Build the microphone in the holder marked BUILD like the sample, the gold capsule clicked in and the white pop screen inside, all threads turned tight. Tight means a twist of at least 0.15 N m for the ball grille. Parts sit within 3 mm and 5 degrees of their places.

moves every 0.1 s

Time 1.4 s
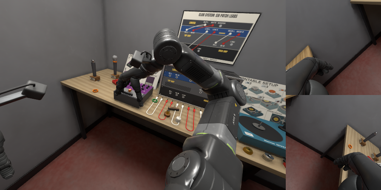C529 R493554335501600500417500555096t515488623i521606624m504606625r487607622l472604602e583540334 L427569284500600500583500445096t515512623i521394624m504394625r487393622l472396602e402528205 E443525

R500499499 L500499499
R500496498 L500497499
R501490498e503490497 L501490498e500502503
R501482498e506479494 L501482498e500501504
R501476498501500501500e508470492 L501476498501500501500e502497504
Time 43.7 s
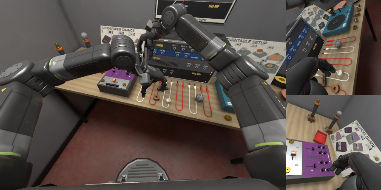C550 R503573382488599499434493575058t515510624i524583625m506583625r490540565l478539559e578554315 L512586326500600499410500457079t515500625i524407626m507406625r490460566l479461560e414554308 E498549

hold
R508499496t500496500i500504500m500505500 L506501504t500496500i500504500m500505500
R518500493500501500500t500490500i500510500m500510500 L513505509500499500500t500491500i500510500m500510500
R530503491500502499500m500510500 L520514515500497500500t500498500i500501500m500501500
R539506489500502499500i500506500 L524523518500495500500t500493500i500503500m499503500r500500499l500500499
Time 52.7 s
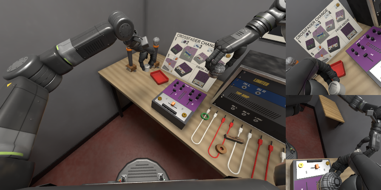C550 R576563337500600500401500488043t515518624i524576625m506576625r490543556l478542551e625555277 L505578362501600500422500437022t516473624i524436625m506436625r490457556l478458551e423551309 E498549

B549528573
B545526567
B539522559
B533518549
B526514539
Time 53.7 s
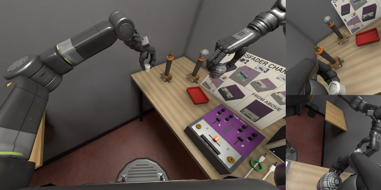C550 R577562336500600500401501488043t515518624i524576625m506576625r490543556l478542551e624555284 L506577362501600500422501437022t516473624i524437625m506436626r490457556l478458551e421551311 E498549

B533488507
B544484509
B551481511
B555481512
B556480513
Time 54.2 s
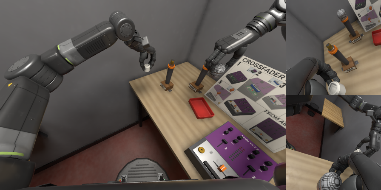C550 R576563337500600500401500488043t515518624i524576625m506576625r490543556l478542551e621555279 L506578362500600500422500437022t516474624i524437625m506436626r490457556l478458551e419551307 E498549

B553481512
B548482511
B541486509
B532489507
B519493505
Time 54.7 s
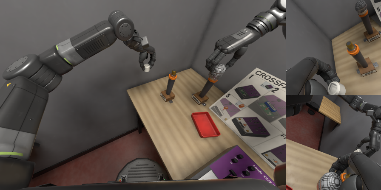C550 R576563336500600500401500488043t515518624i524576625m506576625r490543556l478542551e622555280 L505578361500600500422500437022t516474624i524437625m506437626r490457556l478458551e419550307 E498549

hold
hold
hold
Lt499487497i498507498
hold
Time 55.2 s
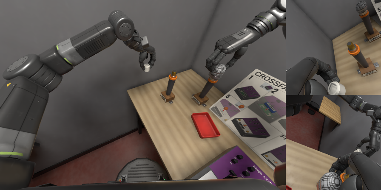C550 R576563337500600500401500488043t515518624i524576625m506576625r490543556l478542551e623555284 L505578362501600500422501437023t515474624i524437625m506436626r490457556l478458551e420551311 E498549

hold
hold
hold
hold
hold
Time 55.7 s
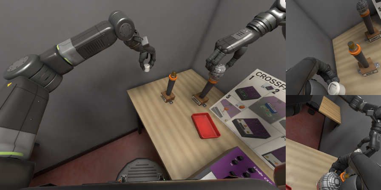C550 R576563337500600500401500488043t515518624i524576625m506576625r490543556l478542551e623555283 L505578362500600500422500437023t514474624i524437625m506436626r490457556l478458551e420551310 E498549

L500499499
L506499500
L514499499
L524497499
L531496499
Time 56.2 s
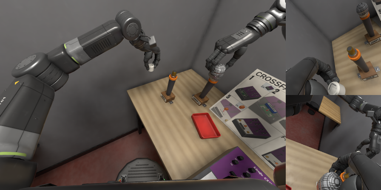C550 R576563337500600500401500488043t515518624i524576625m506576625r490543556l478542551e623555283 L513577362501600500422500437023t514474624i524437625m506436626r490457556l478458551e425550311 E498549

L539494499
L545494499
L547494499t502487497m500507497
L544495499e545489501
Re500500500 L538498499501501500500e538487498
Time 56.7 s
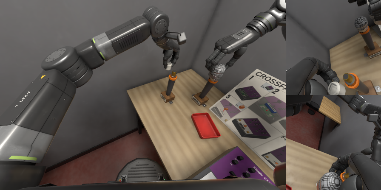C550 R576563337500600500401500488043t515518624i524576625m506576625r490543556l478542551e622555283 L533576362500600500422500437023t515474624i524437625m506437625r490457556l478458551e445546314 E498549

Re500500500 L530501498e531487497
L520505498e521493498
L511506499e512497499
Le506498499
L500501499
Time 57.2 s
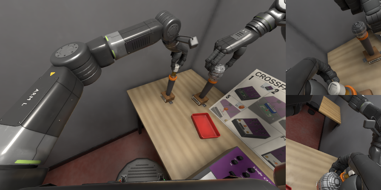C550 R576563337500600500401500488043t515518624i524576625m506576625r490543556l478542551e622555283 L543578362500600500422500438023t515474624i524437625m506437625r490457556l478458551e454543313 E498549

hold
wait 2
Lt500486497
hold
L498499499
hold
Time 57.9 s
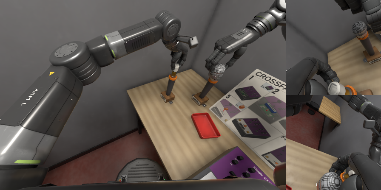C550 R576563337500600500401500488043t515518624i524576625m506576625r490543556l478542551e622555283 L543578363500600500422500438023t515474625i524437625m506437625r490457556l478458551e454543313 E498549

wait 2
L499499498
L499500498
L499502498499500500500e502496499
L499503499e501493498
L499503499
L499505499
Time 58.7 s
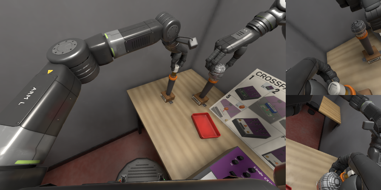C550 R576563337500600500401500488043t515518624i524576625m506576625r490543556l478542551e622555283 L543579362500600499422499438023t515474625i524437625m506437625r490457556l478458551e454541312 E498549

L499504498
L499505498
L498505499
L499505499
L499505499
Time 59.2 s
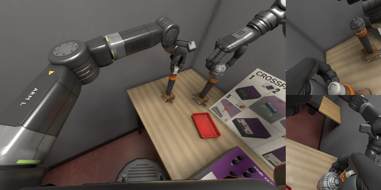C550 R576562337500600500401500488043t515518624i524576625m506576625r490543556l478542551e622555283 L543582362500600499422500438023t515474625i524437625m506437625r490457556l478458551e453542313 E498549

L499505498
L499505498
L499505498
L499505499
L498503499
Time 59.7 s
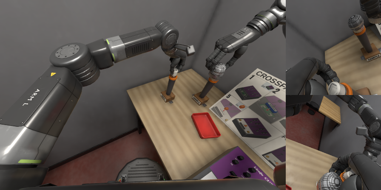C550 R576562337500600500401500488043t515518624i524576625m506576625r490543556l478542551e622555283 L543585362500600499422500438023t515474625i524437625m506437625r490457556l478458551e453544313 E498549

L498501499
hold
hold
L499500499t499491498i499505499m500504499
Lt500498500i500501500m500501500
Lt500501500i500499500m500499500
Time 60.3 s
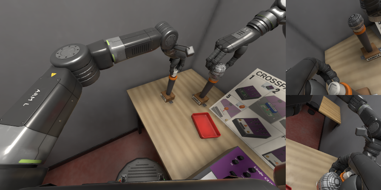C550 R576562337500600500401500488043t515518624i524576625m506576625r490543556l478542551e622555284 L543586362500600499422500438024t515475625i524436626m506436626r490457556l478458551e453544313 E498549

R498499499 Lt500501500i500498500m500499500
R494499502 Lt500502500i500498500m500498500
R490499505500499500500 L499498498t500502500i500497500m500497500
R485499510500497500500 L499490498t500506500i500493500m500492500r500501502l500501501
R481499513500496500500 L497482501t500510500i500488500m500488500r500500504l500500503
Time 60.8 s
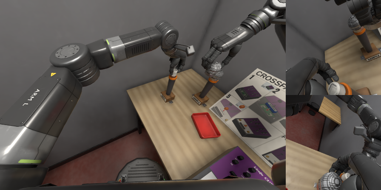C550 R572563340500600500401500486043t515518624i524576625m506576625r490543556l478542551e620555287 L543584362500600499422500438036t515480625i524430626m506429626r490458557l478459552e453544313 E498549

R475500516500494500500 L492478511501499500500t500512500i500486500m500486500r500501503l500501503
R472501519500493500500 L484481520t500508500r500502506l501502506
R468503522501492500500 L468491522500498500500r500502505e487496501
R466504523501491500500e472492525 L453503517500497500500r500501505l500500503
R465506523501491499500e471488524 L445514506500496500500r500500502l500500502
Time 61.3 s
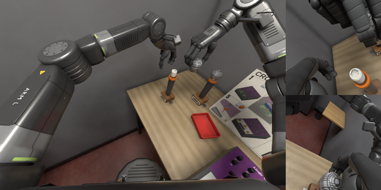C550 R557565351500600500404500473043t515518624i524576625m506576625r490543556l478542551e607554299 L529581371500600500424500435058t515490625i524418626m506417626r490460565l478461558e447542313 E498549

R466506522500491499500e469490522 L445522494500496500500t500499500r500500502
R470507520500492500500e470493519 L448525484500496500500r500500501
R475508518501493501500e471497518 L451527478500497500500
R481510514501495500500 L456529473500497500500
R485510510501496500500 L461530471500497500500
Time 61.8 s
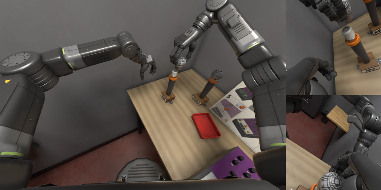C550 R545570361500600500408500461043t515518624i524576625m506576625r490543556l478542551e594550308 L505595362500600501428501430057t515489625i524418626m506417626r490460566l478461559e419548309 E498549

R489509505501496500500 L469526471500497500500
R494507502 L478522473
R498504500 L488516478499498500500
R500501500500500500500 L496511484
L500505491
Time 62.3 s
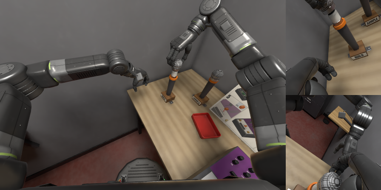C550 R543573362500600500409500458043t515518624i524576625m506576625r490543556l478542551e591552310 L497604351500600500431501428057t515489625i524418626m506417626r490460566l478461559e407553304 E498549

L500501496
hold
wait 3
R500499498 L501498499
hold
hold
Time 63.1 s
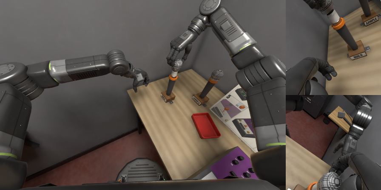C550 R543573362500600500409500458043t515518624i524576625m506576625r490543556l478542551e591552310 L497604351500600500431500428057t515489625i524418626m506417626r490460566l478461559e407553304 E498549

hold
Rt500515498i498492500m500492498 L499499499
R500499499t500517497i498491499
R500501499m500491497
R500503499t501517497
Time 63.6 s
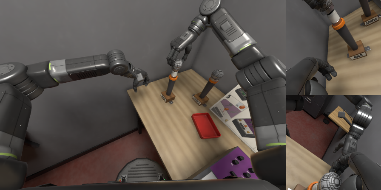C550 R543573362500600500409500458043t515518624i523575626m506575625r490543556l478542551e591552310 L497604351500600500431500428057t515489625i524418626m506417626r490460566l478461559e407553304 E498549

R500504498
R500504498
R499504498
R499505499
R499505499
